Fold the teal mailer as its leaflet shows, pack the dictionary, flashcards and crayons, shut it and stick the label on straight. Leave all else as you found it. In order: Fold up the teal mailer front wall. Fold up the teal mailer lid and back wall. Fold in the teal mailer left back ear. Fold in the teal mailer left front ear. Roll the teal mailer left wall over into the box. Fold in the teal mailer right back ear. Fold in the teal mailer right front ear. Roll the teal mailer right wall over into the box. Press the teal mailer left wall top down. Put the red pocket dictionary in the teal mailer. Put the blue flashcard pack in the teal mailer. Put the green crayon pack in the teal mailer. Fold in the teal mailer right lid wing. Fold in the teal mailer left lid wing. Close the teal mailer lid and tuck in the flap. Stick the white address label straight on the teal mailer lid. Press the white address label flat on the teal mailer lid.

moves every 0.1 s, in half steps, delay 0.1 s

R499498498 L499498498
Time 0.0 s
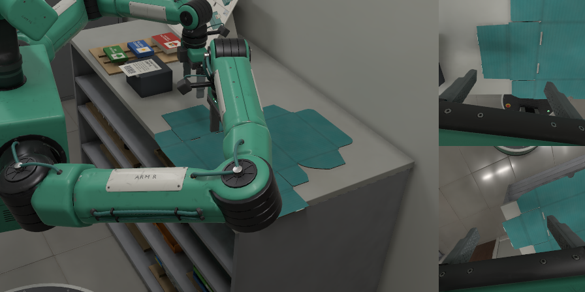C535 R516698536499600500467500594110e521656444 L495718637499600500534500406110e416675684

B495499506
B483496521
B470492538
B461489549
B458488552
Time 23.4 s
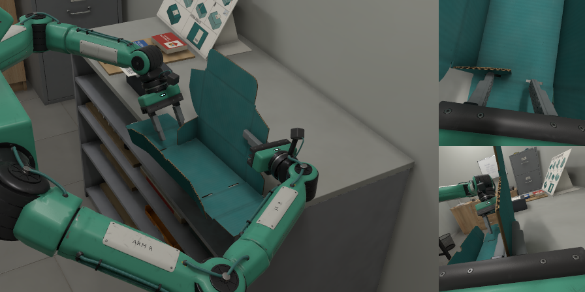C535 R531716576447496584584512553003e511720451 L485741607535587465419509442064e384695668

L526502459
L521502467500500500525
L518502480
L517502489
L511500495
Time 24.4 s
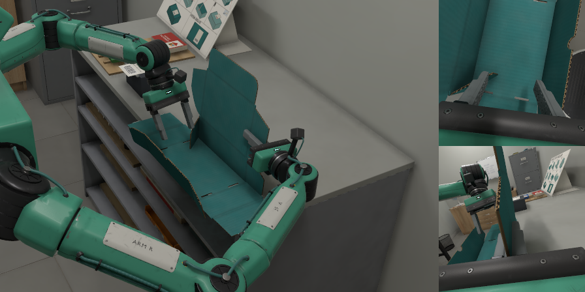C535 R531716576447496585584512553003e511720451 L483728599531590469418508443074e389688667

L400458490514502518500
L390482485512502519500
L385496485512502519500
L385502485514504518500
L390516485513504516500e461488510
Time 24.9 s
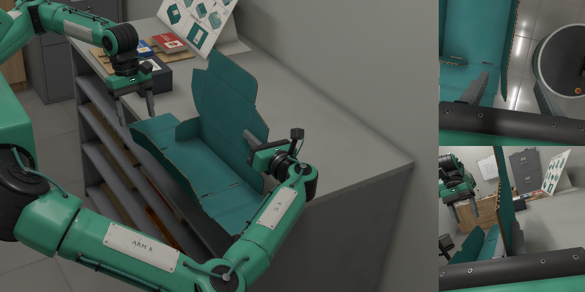C535 R531716576447496585584512553003e511720451 L454723596516597481416503445074e379681670

L402538489511502515500e466496506
L438572498
L478594509
L522570528
L553532543
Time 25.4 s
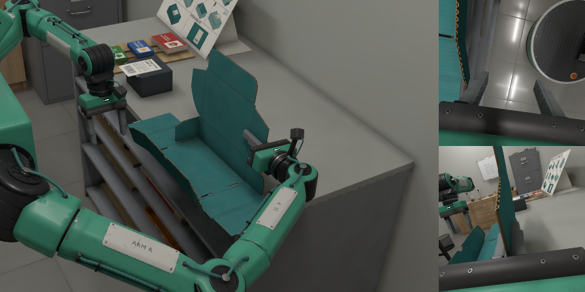C535 R531716576447496585584512553003e511721451 L443739598510598485416500446074e372687672

L572504543
L578490537
L579492513e561492485
L571492488
L558494467
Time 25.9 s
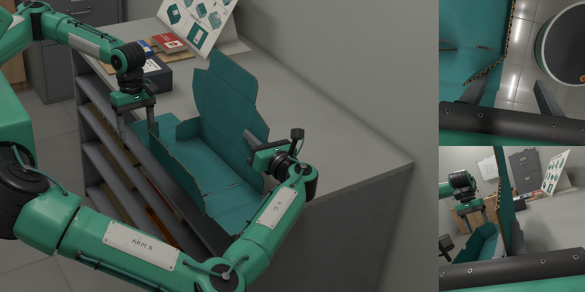C535 R531716576447496585584512553003e511719451 L462739604509598485416499446073e384686669

L544498455
L530498448
L517502447500500500466
L514506455
L514510466500500500460
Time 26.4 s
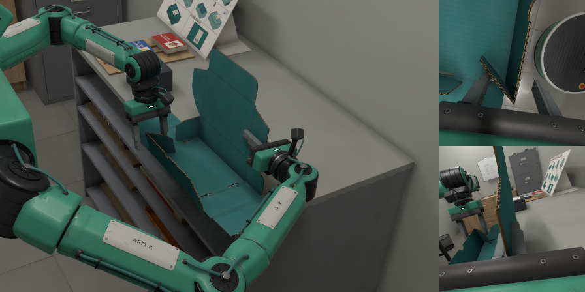C535 R531716576447496585584512553003e511719451 L470739591509598485416500446046e398687664

L518506486500500500469e522498491
L519502505499500498481
L514500507
hold
hold
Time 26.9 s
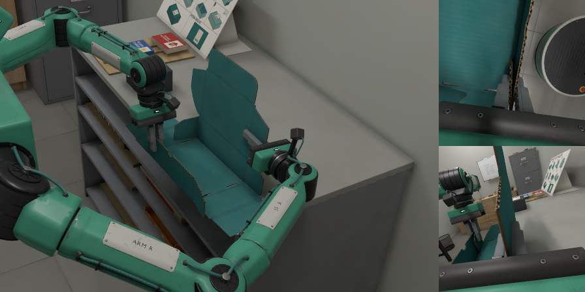C535 R531716577447496585584512553003e511720451 L473740591509598485416500446009e401687662

L504498500500502500520
L510496504
L516492508499500498539
L520490511
L521492515500500500529
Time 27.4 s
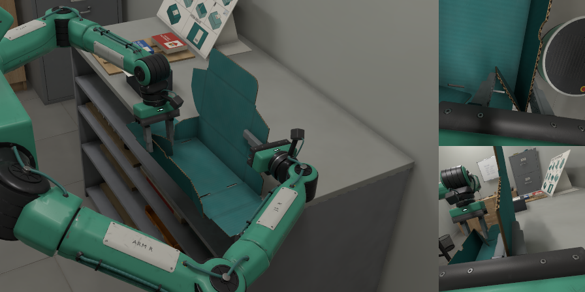C535 R531716576447496585584512553003e511720451 L476739592510598485416500446054e402687662

L524492516
L521486515
L506454515
L487424521497496499500
L459432537484472498500e431478533
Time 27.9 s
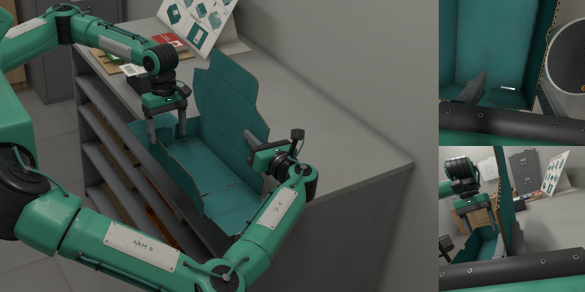C535 R531716577447496585584512553003e511720451 L479729596510598484416500446079e401683662

L436462555469446498486e377504549
L424488567460434497500e350524545
Re497508503 L420504568456432499467e333530535
L421520561456432499500
L421532555456430499470
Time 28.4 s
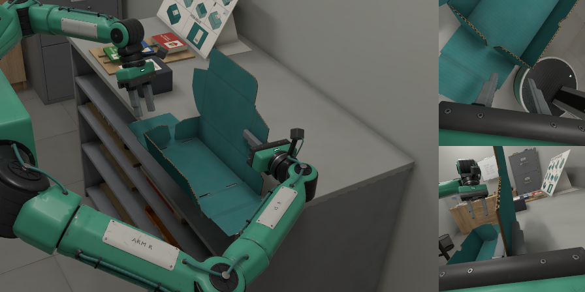C535 R531716577447496585584512553003e511720451 L460726613528588462459475412041e361687673

L421542550457430496500
L425554544457432496480
L443570535458432498500
L463584526458430498500
L486594514458430498500
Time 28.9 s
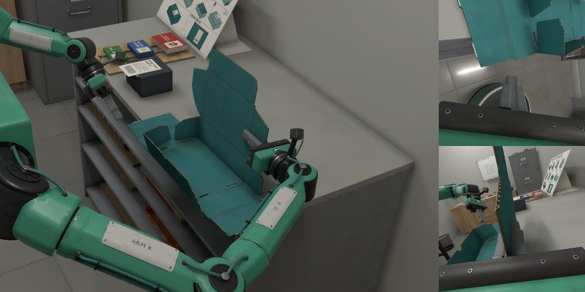C535 R531716577447496585584512553003e511720451 L443743624558570458516440421000e322689667

L500594506460436497500
L504560498475460497500
hold
hold
hold
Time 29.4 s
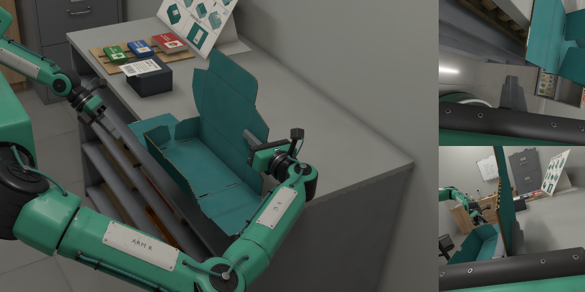C535 R531716577447496585584512553003e511720451 L443756624570562466537427442000e320691666

R491530495 L538500523
R486530493 L568494543e553516519
L551466533
L517434510500500500500
L508416492
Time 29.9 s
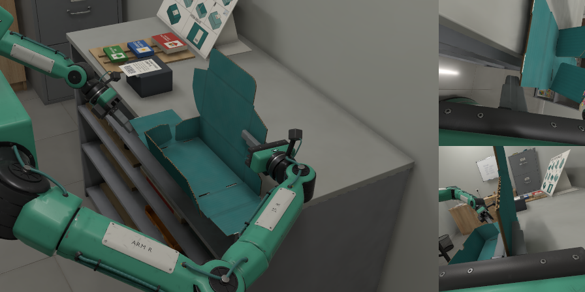C535 R530716576448496585584512552003e511720449 L452749631570562466537427443000e325691668

L513410484
R496532500 L528408478501498497500
L541412474504494494500
L550438470508486488500
L551462466510478483518
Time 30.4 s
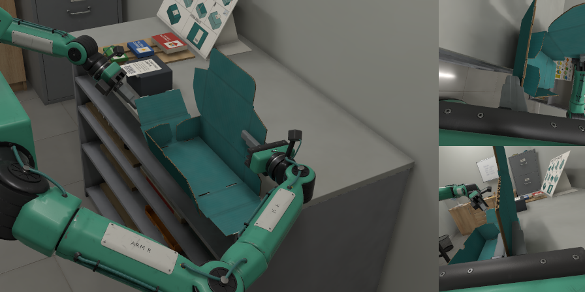C535 R530716576448496585584511552003e511721449 L460727625575560472537427442000e331689669

L549480462513474479500
L549490462515472479538
L548496460514470477500e579572502
L549500456515466474518e595594493
L539510460517462469500e597608479
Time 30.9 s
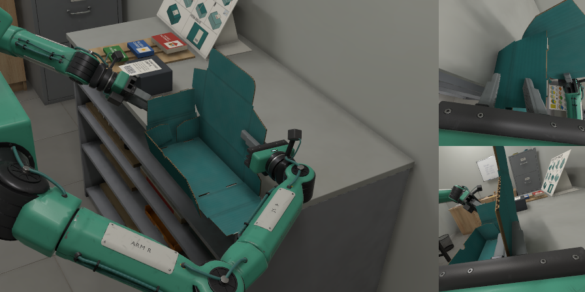C535 R530716576447496585584512553003e511721449 L473724615589545501537427442056e351704670

L531516465518456464514e594620465
L521516472515460468500
L519512473513466473500
L518512475510470476500
L518512475510472478515
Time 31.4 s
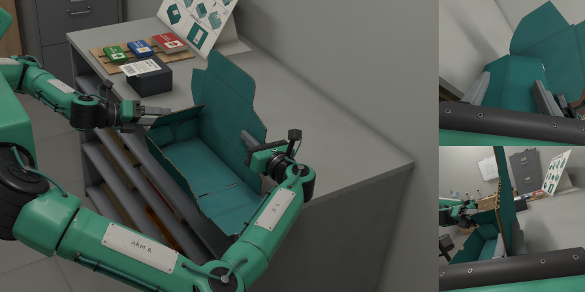C535 R530716576447496585584512553003e511720450 L479726607592516536534424445070e371731659

L521512489507480486500
L526508504e527510487
L528506516e514490503
L528504521
L521504513
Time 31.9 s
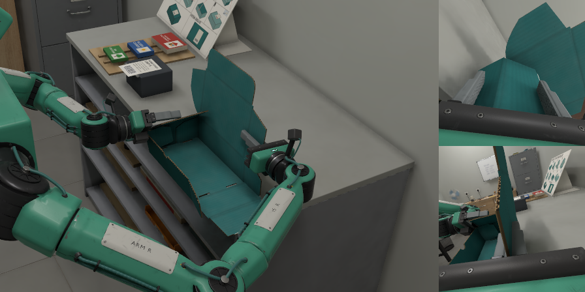C535 R530716576447496585584511553003e511720449 L485727608589508544534423446085e378735655

hold
L503502501
hold
hold
L504506500509502507500
L508514499519506514500
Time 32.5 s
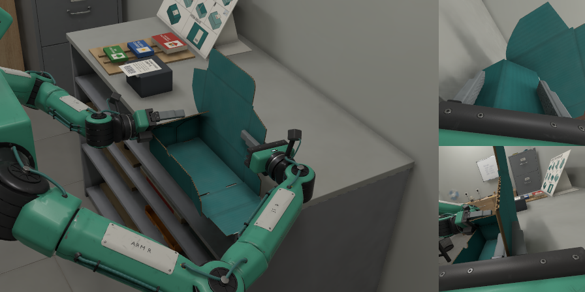C535 R530716576448496585584511553003e511721449 L487728608590509543535425444085e379735655

L508516499526508522497e510474513
L507514497532506530490e521468513
L507514495536506535500e529466512
L507516495540508538489e531464511
L503522497531510543500e526462511
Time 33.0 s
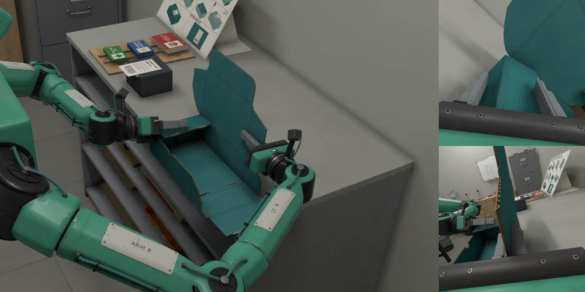C535 R530716576448496585584512552003e511721449 L488731608589520542546456423064e384727658

L497528499520510548491e522462510
L494532500512510549500e520462511
L490532502507508549487
L489528505501506545500
L487526505499506539485
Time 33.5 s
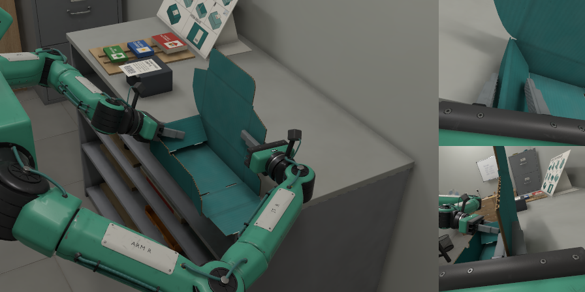C535 R530716576448496585584512553003e511721449 L486739608577551539552487415042e389718660

L487518510501504532500
L488514507502502525490
L492506508502500514472
hold
hold
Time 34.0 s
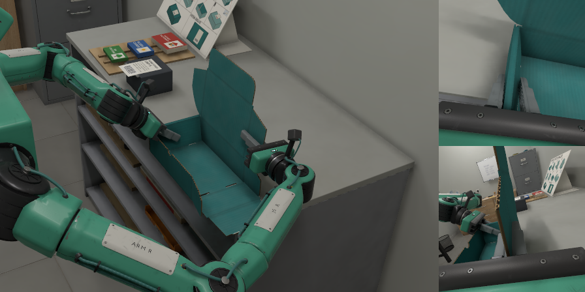C535 R530716576447495585584512553003e511721449 L484741609568563537551496414019e390715661

L495508504
hold
hold
hold
hold
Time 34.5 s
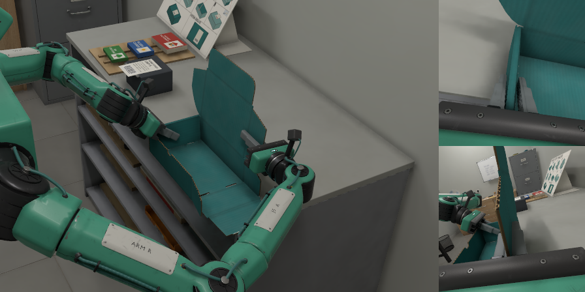C535 R530716576447495585584512553003e511721449 L484741609568563537551496414017e390715661

hold
hold
hold
hold
hold
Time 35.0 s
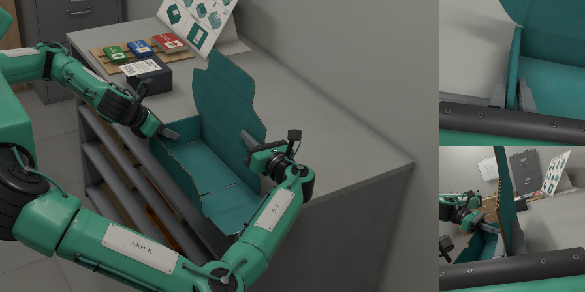C535 R530716576447495585584512553003e511721449 L484741609568563537551496414016e390715661

hold
hold
hold
hold
hold
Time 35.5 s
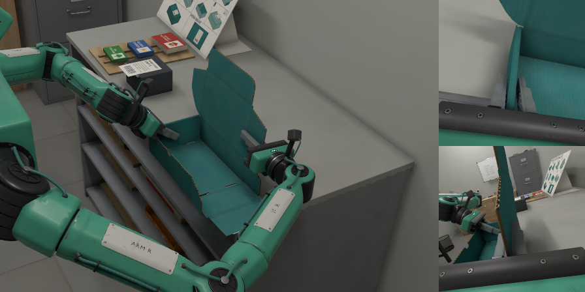C535 R529716576447495585584512553003e511721449 L484741609568563537551496414015e390715661

hold
hold
hold
hold
hold
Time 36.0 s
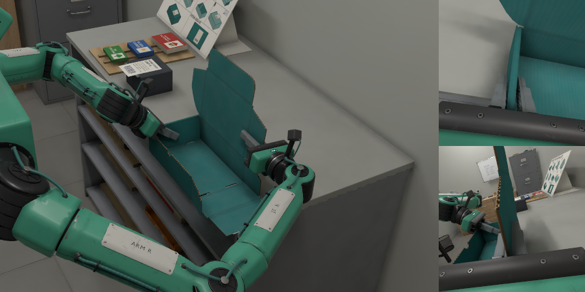C535 R529716576447495585584512553003e511721449 L484741610568563538551496414015e390714661

hold
hold
hold
hold
L499508498502500504500
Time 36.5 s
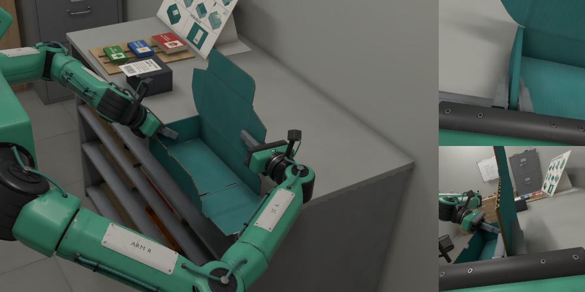C535 R529716576447495585584512553003e511721449 L484741610567563539552498414009e390714661

L501508497500500504497
L501508497493500514500
L503508497486500528500e520478500
L508510499481502536500
L511514500475502539500
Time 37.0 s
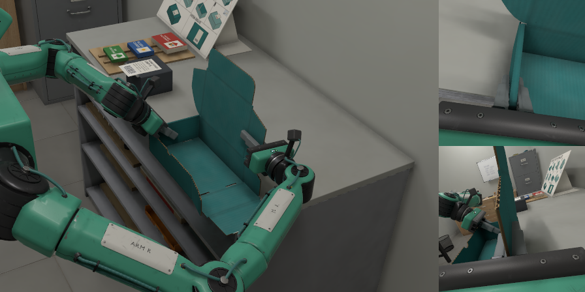C535 R530716576448495585584511552003e510721449 L483741610556575534551501414009e393710661

L511522500479500528500
L510528498
L510534498
L510540498497496503507
L510546498
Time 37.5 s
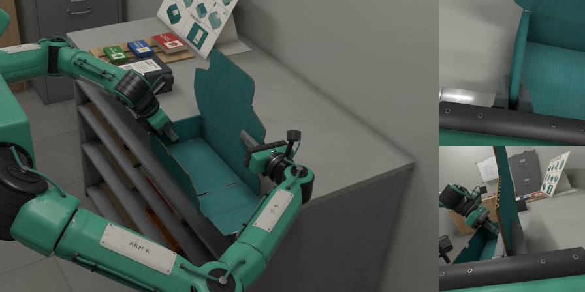C535 R529716576448495585585511552003e510721449 L483744611546584528551500414009e394711661

L510542498
L510534498500498500500
L510532498501498497510
hold
L511528500503496497500
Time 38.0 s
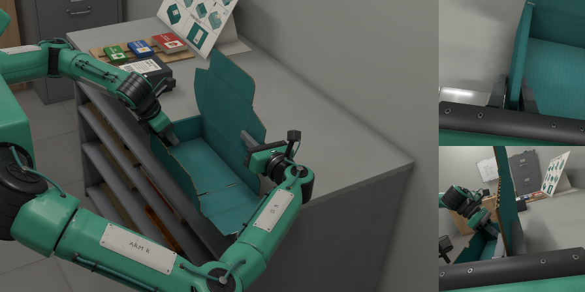C535 R529716576448495585585511552003e510721449 L483746610544586525550499414020e394712661

L518516506496496512500
L526500511484496530500
L530500516478496542500
L519508509475498543497e546484481
L509514505484498528500
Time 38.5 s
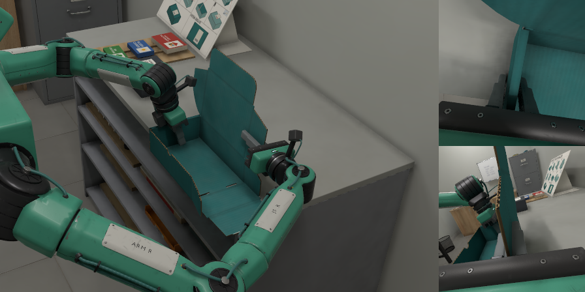C535 R530716576447495585584512553003e511721449 L488748612517598510551500414017e403709657

L503514501494500511497
L500512500498500501500
L500512500500500500497
hold
hold
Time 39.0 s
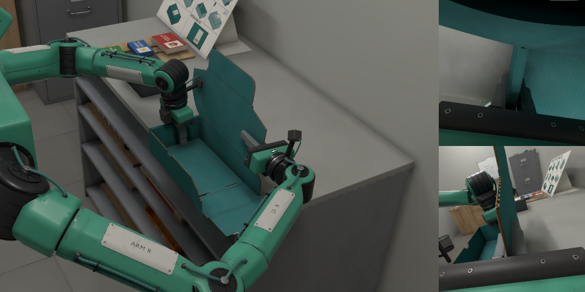C535 R530716576448495585584512553003e510721449 L488748612512599507552500414014e404709656

L498512501500500500500
hold
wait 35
R493520499 L499516503500500500486
R491510495494498502528 L497518503
R497508488494498502500
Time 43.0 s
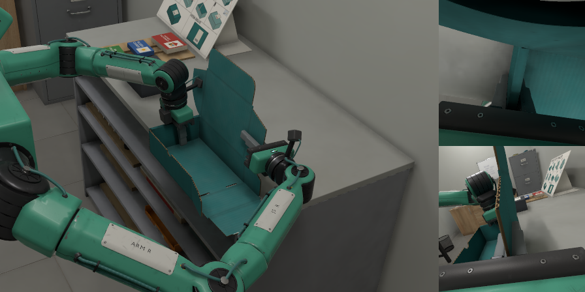C535 R529716575448495585584511552003e510721449 L488748612512599506552499414012e403709657

R506508478494498502540
R522500460496498500525
R531498446492498492525
R534498440483496475500
R531502439471494456519
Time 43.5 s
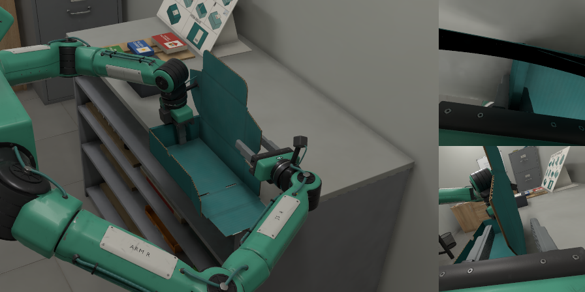C535 R534717565447502584584511553068e511716441 L488748613512599507552500414009e404709657

R527510441463494448500
R523522441463494448519
R512540452463492448500e507438475
R500554463462492446504
R489562474462492446500
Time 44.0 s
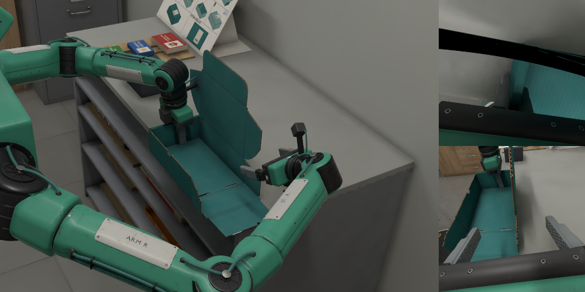C535 R540723550454553572580490559110e513698433 L488748613512599507552500414009e404709657

R484566483465492447500
R482566488465492447500
R480562493467494451500
R477544512478496468500
R474526526
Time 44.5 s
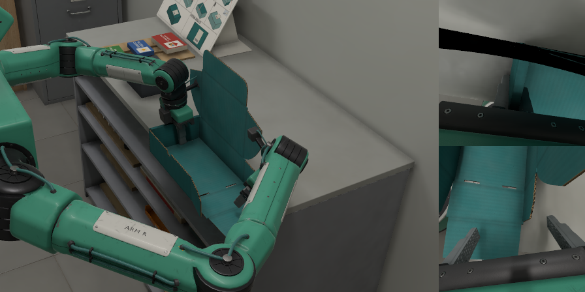C535 R535740547483587547567475570110e514692433 L488748613512599507552500414009e404709657

R466514508
R456508482499502503482
R447502483498512505500
R445500503498520510460
R450498530496522512466
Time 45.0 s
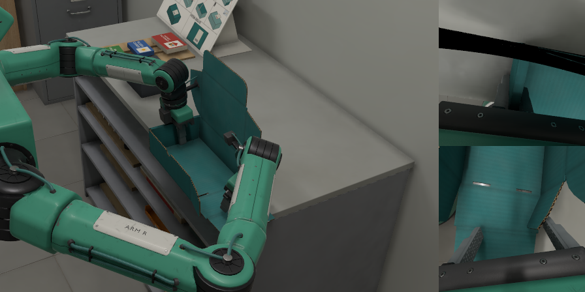C535 R524743547486588546571477566082e513693431 L488748613512599507551500414009e404709657

R459498547495522515477e514496540
R463498557495524515500
R465500556495524513516
R464502554497518508500
R468502553498510505540
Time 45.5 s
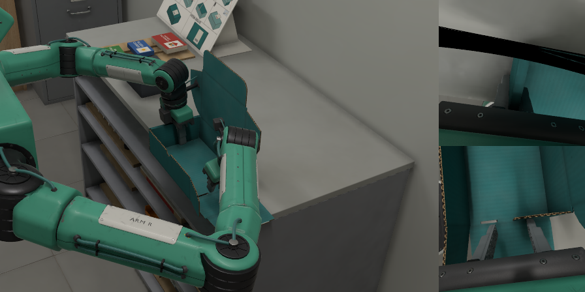C535 R513743560485588545586489550060e517693443 L488748613512599507551500414009e404709657

R475500543499504503528
R482500534501502502525
R489502526
R496502521
R499500513
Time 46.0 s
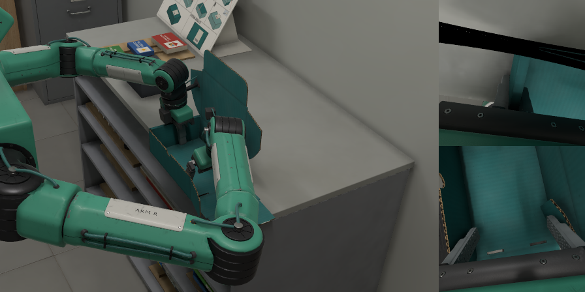C535 R508743570485588545588491547110e518693452 L488748613512599507551500414009e404709657

R498492501499498498471
R493450477495498498500
R483408453490498498472
R465408426483498496500e497436462 Le497510497
R448434407478498494500
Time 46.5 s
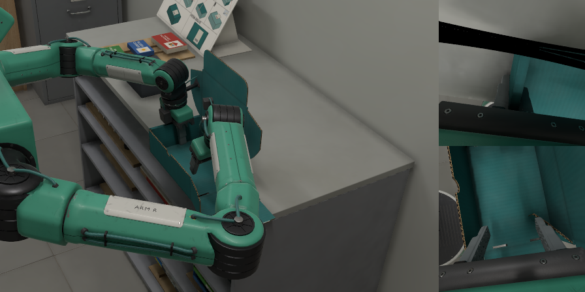C535 R506730564486590541587492548074e518684447 L488748613512599507551500414009e404709657

R436464394475498493500
R431490388474498496500
R431510388472496496500
R439530395474496496500e486494456
R464570429484498498500e488516462
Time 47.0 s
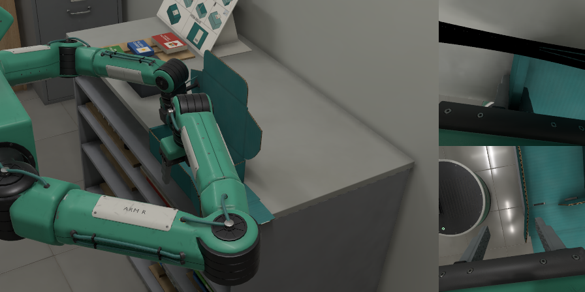C535 R489725536491598520586498551074e514678433 L488748613512599507551500414009e404709657

R493600464
R524576496
R548530521
R561502542
R561498553
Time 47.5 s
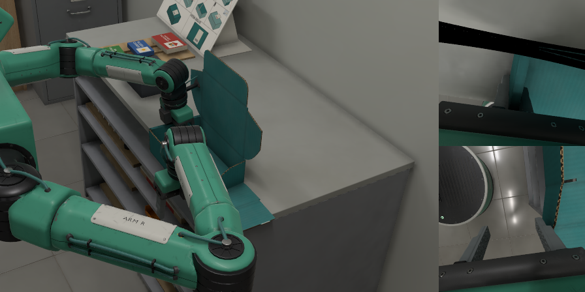C535 R493741532491598515586500552074e514684433 L488748613512599507551500414009e404709657

R541498563
R520498568e518492568
R497498566e515496567
R480498560e512500564
R466500549
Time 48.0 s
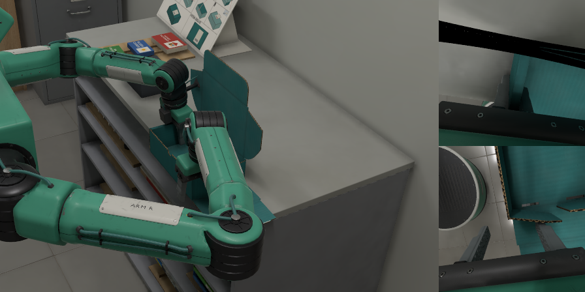C535 R500741548491598515586501552074e518684449 L488748613512599507552500414009e404709657

R460500539499500498466
R460502530
R470502526502500499460
R491502519503500501465
R511500515501500502476
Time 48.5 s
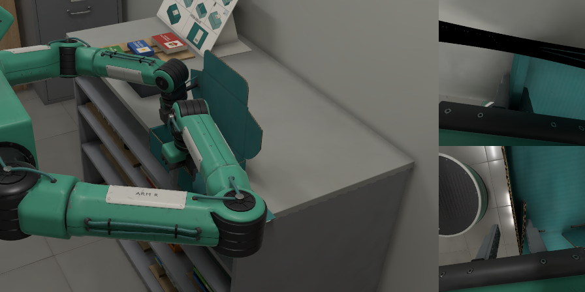C535 R491741557492599515586499551023e520684459 L488748613512599507550500414009e404709657

hold
R504500505500498500520
R508496508
R513492510500500500531
R518490512
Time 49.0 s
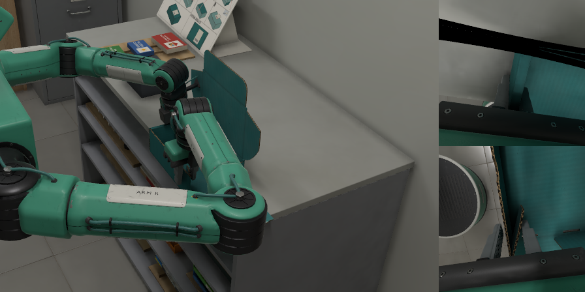C535 R494741560491599515586500552040e520684461 L488748613512599507551500414009e404709657

R523492514500500500529
R526492515
R524484512
R517450493502496499500
R513418469504490494500
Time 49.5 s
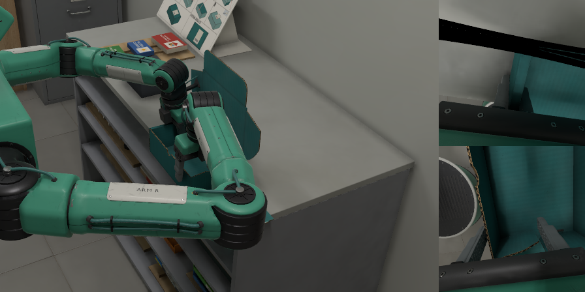C535 R500737563491599514585500552080e520682461 L488748613512599507551500414009e404709657

R519432431513470479500e492468414
R526468400523448467474e480490363
R526500385527436461500e463512333
R523518384526434459460e444526324
R517536391524436460470e424532328 Le497508499
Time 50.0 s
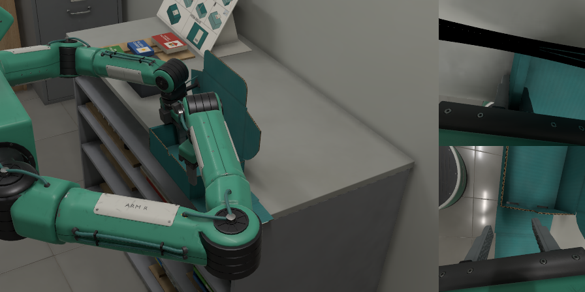C535 R506727540507595532554469578043e511680425 L488748613512599507551500414009e404709657

R511552398526436459466e402532333
R507570413526434459500
R506586432525434457500
R508602466525436457500
R508606492525440461500
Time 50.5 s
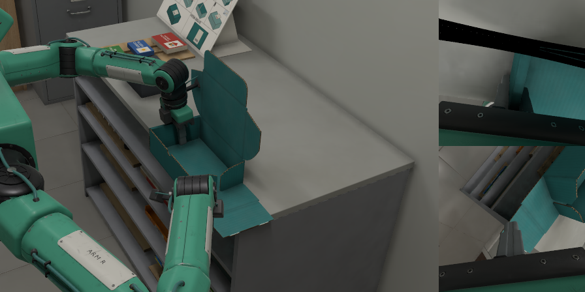C535 R509745516513579560485441580000e487687391 L488748613512599507551500414009e404709657

R503570503516462476500
hold
R499500503499498498500
hold
hold
